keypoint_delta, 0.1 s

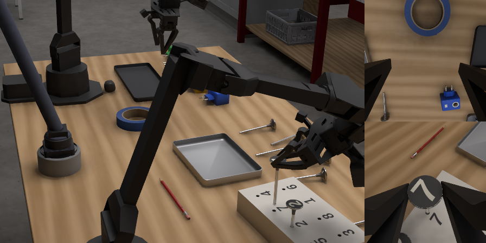R 195 542 1009, -66 68 33, 44 -1 90, 31. L -46 484 1526, -5 100 3, -26 -4 96, 66. Camera 705, 1 42 91, 100 -2 0

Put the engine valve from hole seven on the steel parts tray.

R490485516512512500509513491 L500500500500500500500500500
